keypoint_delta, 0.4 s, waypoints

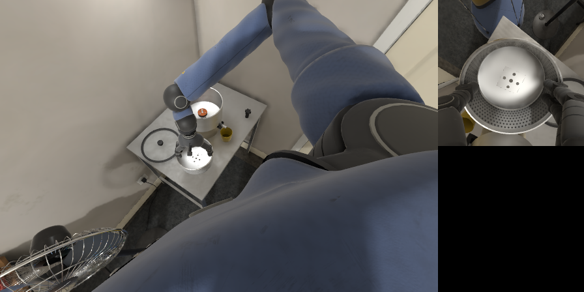R -122 775 388, 0 100 1, -100 0 3, 129, tips 0 -77 178, 15 75 179, -15 75 179. Base. Camera 933, 0 88 48, 100 0 0

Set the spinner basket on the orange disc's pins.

R500382532526498494480501504t500482494i500516495m500514496 B500500500
